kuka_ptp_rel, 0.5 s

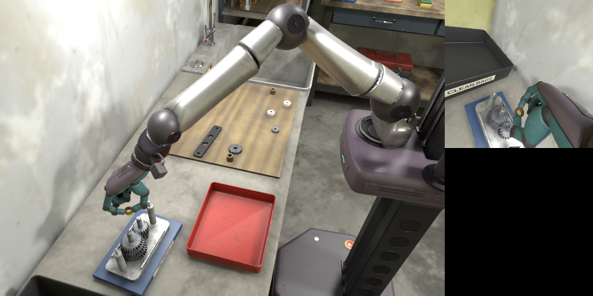R joints -8 59 37 66 -43 28 29, 663 360 1019, -8 16 -98, 90 43 -1, 7, tips 18 31 107, 18 61 109, 7 45 63, -10 42 56, -22 42 51. Torso joints 773. Base. Camera 357 810 1697, 13 -72 -68, -98 -20 1

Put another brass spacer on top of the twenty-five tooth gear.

PTP_REL {A1 -1.09, A2 2.16, A3 0.13, A4 -1.82, A5 -2.25, A6 -0.14, A7 1.52}
GRIP(0.0)
